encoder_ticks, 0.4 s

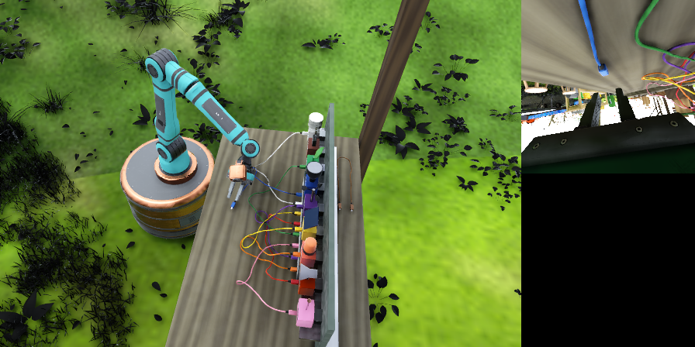R joints 24 4 114 -63 63 107, 568 -426 880, -14 -81 -57, 99 -17 0, 28. Base. Camera 882 -1327 2198, -13 62 -77, 97 23 2
2327,2091,3351,1328,2763,3266,28,0,0,2048

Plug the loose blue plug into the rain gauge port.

2325,2100,3372,1311,2744,3300,28,0,0,2048
